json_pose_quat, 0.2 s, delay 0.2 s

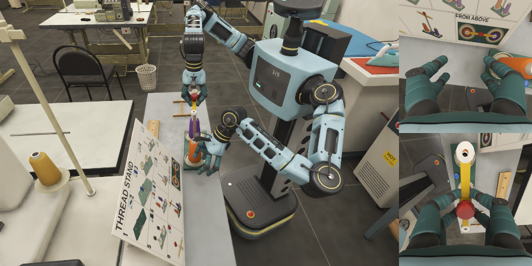R 426 -54 274, 0 0 -100, 91 -42 0, 8, tips 19 -12 130, 19 12 131, -19 12 130, -19 -13 131. L 482 141 131, 44 -11 -89, -22 -97 1, 61, tips 19 39 131, 19 -39 131, -19 -39 131, -19 39 131. Base. Camera 725 631 754, -32 -68 -66, -91 42 1
{"right": {"position": [0.426, -0.054, 0.274], "rotation": [0.001, 0.843, 0.537, -0.003], "gripper": 0.008, "thumb": [0.019, -0.012, 0.130], "index": [0.019, 0.012, 0.131], "middle": [-0.019, 0.012, 0.130], "ring": [-0.019, -0.013, 0.131]}, "left": {"position": [0.482, 0.141, 0.131], "rotation": [0.029, 0.967, -0.109, 0.229], "gripper": 0.061, "thumb": [0.019, 0.039, 0.131], "index": [0.019, -0.039, 0.131], "middle": [-0.019, -0.039, 0.131], "ring": [-0.019, 0.039, 0.131]}, "base": [0.000, 0.000, 0.000]}

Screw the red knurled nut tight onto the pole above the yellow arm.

{"right": {"rotation": [0.001, 0.843, 0.538, -0.002], "gripper": 0.026, "thumb": [0.019, -0.023, 0.131], "index": [0.019, 0.023, 0.132], "middle": [-0.019, 0.023, 0.131], "ring": [-0.019, -0.023, 0.131]}, "left": {"gripper": 0.062, "index": [0.019, -0.040, 0.131], "middle": [-0.019, -0.040, 0.131], "ring": [-0.019, 0.038, 0.131]}}
